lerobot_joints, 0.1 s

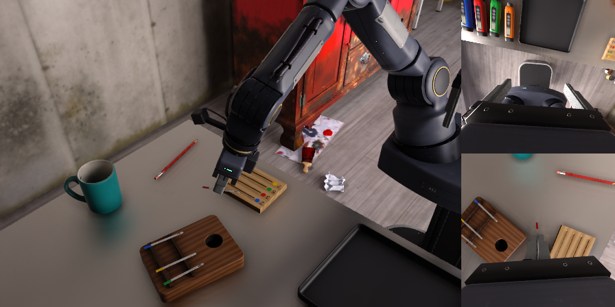R joints 14 33 5 77 -45 61 75, 562 -415 80, 14 -31 -94, -92 -40 0, 3. L joints -49 25 -6 76 -12 93 44, 377 -11 277, 0 0 -100, 0 -100 0, 110. Torso joints 466. Camera 1035 8 689, -59 -49 -64, -61 79 -4
{"right_j1.pos": 13.8, "right_j2.pos": 33.2, "right_j3.pos": 4.9, "right_j4.pos": 77.2, "right_j5.pos": -45.2, "right_j6.pos": 60.9, "right_j7.pos": 74.6, "right_grip.pos": 3, "left_j1.pos": -49.5, "left_j2.pos": 24.6, "left_j3.pos": -6.4, "left_j4.pos": 76.0, "left_j5.pos": -11.8, "left_j6.pos": 93.5, "left_j7.pos": 44.1, "left_grip.pos": 100, "t1.pos": 466.3}

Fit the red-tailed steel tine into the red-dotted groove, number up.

{"right_j1.pos": 12.5, "right_j2.pos": 30.5, "right_j3.pos": 1.9, "right_j4.pos": 83.1, "right_j5.pos": -45.2, "right_j6.pos": 60.6, "right_j7.pos": 85.0, "right_grip.pos": 0, "left_j1.pos": -49.5, "left_j2.pos": 24.6, "left_j3.pos": -6.4, "left_j4.pos": 76.0, "left_j5.pos": -11.8, "left_j6.pos": 93.5, "left_j7.pos": 44.1, "left_grip.pos": 100, "t1.pos": 466.3}
